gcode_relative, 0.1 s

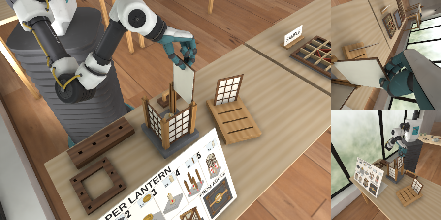R 513 -388 346, 32 -36 -88, 74 67 -1, 0, tips 17 42 122, 21 57 124, 4 56 122, -10 41 66, -21 39 59. Base. Camera 465 -940 833, -2 61 -79, 100 -1 -3

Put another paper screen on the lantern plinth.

G91 G1 X0.0 Y-0.1 Z-16.1
